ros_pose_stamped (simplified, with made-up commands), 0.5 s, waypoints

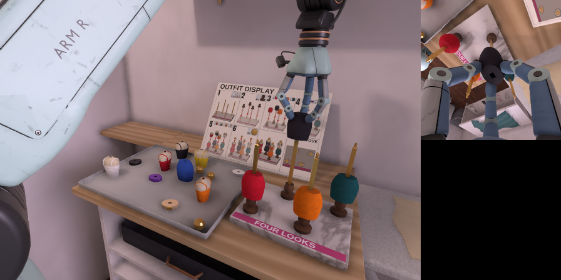R 426 -390 250, -1 0 -100, 11 -99 0, 31, tips 0 -23 146, 21 12 146, -20 12 146. Base. Camera -143 -244 385, 93 11 -36, 13 -99 3
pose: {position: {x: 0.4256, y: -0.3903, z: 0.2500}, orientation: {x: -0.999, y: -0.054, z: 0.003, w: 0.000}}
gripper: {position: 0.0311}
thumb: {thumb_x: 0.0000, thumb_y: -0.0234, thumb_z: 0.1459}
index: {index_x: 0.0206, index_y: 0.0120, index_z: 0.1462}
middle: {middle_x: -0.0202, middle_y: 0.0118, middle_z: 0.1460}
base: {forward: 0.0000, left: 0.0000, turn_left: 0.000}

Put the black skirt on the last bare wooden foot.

pose: {position: {x: 0.4258, y: -0.3901, z: 0.1753}, orientation: {x: -0.999, y: -0.054, z: 0.003, w: 0.000}}
gripper: {position: 0.0161}
thumb: {thumb_x: 0.0000, thumb_y: -0.0138, thumb_z: 0.1418}
index: {index_x: 0.0071, index_y: 0.0043, index_z: 0.1398}
middle: {middle_x: -0.0074, middle_y: 0.0056, middle_z: 0.1400}
base: {forward: 0.0000, left: -0.0001, turn_left: 0.000}
